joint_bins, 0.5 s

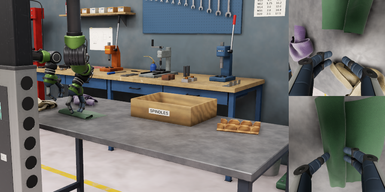R joints -38 -4 82 29 -109 46, 273 -3 29, -2 0 -100, 99 -10 -2, 33, tips 0 -26 145, 12 25 147, -12 24 147. L joints -10 -26 112 2 -103 7, 300 185 83, 38 -2 -93, -92 4 -38, 25, tips 0 22 145, 12 -20 147, -12 -20 147. Torso joints 839. Base. Camera -1076 -1496 458, 79 59 -17, 60 -80 0

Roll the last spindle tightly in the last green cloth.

131 133 118 131 126 125 65 128 130 128 128 128 128 128 128 128 128 128 128 128 128 128 50 128 128 128 128 128 128 128 128 128 128 128 128 128
